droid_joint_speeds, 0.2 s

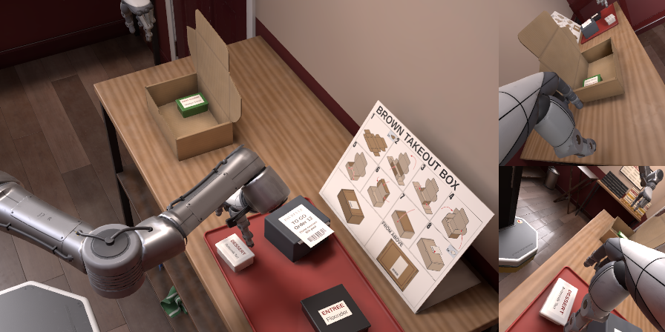R joints 62 76 -58 89 127 -80 -77, 596 -388 126, 0 0 -100, -17 98 0, 70, tips 9 -8 134, 16 110 135, 6 47 80, -11 44 71. L joints 93 81 -119 78 -17 51 92, 644 399 168, 2 -5 -100, -43 90 -5, 38, tips 12 -13 134, 16 -88 136, 6 -47 80, -11 -44 71. Torso joints 715. Base. Camera 200 -1337 1333, 30 65 -70, 90 -43 -1

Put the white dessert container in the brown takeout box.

[-0.03, 0.01, 0.00, 0.01, 0.00, 0.02, -0.02, 0.32, 0.000, 0.000, 0.000, 0.000, 0.000, 0.000, 0.000, 0.000, 0.000, 0.000, 0.000, 0.000, 0.01, 0.01, 0.00, 0.02, -0.01, -0.01, 0.01, 0.63, 0.000, 0.000, 0.000, 0.000, 0.000, 0.000, 0.000, 0.000, 0.000, 0.000, 0.000, 0.000, 0.000, 0.000, 0.000, 0.00]
